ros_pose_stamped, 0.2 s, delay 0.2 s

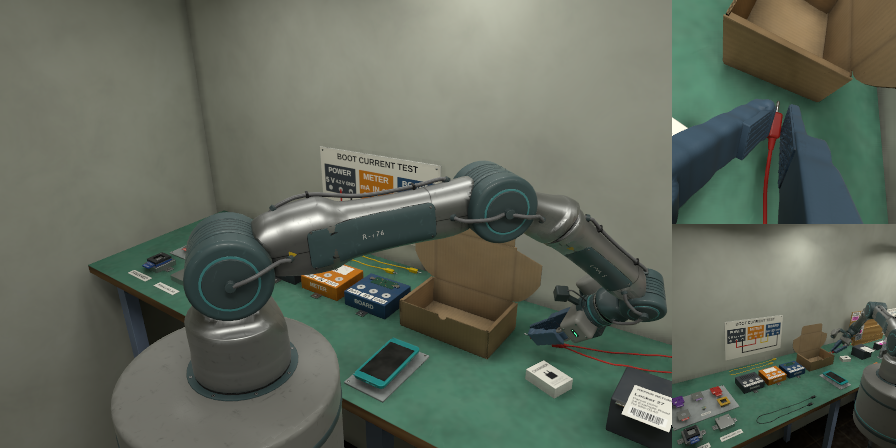R 620 -261 918, 12 74 -67, 99 0 17, 10. Base. Camera -385 -577 1606, 70 60 -39, 64 -77 -6
pose: {position: {x: 0.6201, y: -0.2612, z: 0.9184}, orientation: {x: -0.622, y: -0.668, z: -0.338, w: 0.228}}
gripper: {position: 0.0102}
base: {forward: 0.0000, left: 0.0000, turn_left: 0.000}

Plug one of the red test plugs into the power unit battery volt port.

pose: {position: {x: 0.6204, y: -0.2657, z: 0.9864}, orientation: {x: -0.620, y: -0.671, z: -0.339, w: 0.223}}
gripper: {position: 0.0000}
